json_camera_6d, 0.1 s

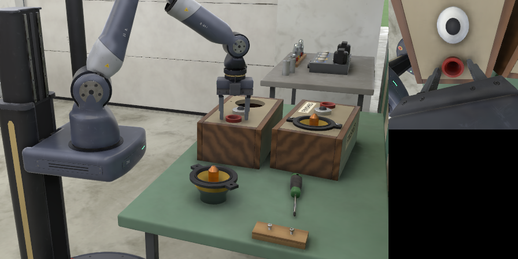R 125 -44 1404, 0 94 34, 100 2 -7, 66. Base. Camera 575, 0 -94 -33
{"arm": {"position": [0.125, -0.044, 1.404], "rotation": [0.068, -0.335, 0.940, 0.998, 0.018, -0.066], "gripper": 0.066}, "base": [0.000, 0.000, 0.000]}

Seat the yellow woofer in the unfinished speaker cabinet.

{"arm": {"position": [0.125, -0.048, 1.402], "rotation": [0.068, -0.335, 0.940, 0.998, 0.019, -0.066], "gripper": 0.066}, "base": [0.000, 0.000, 0.000]}
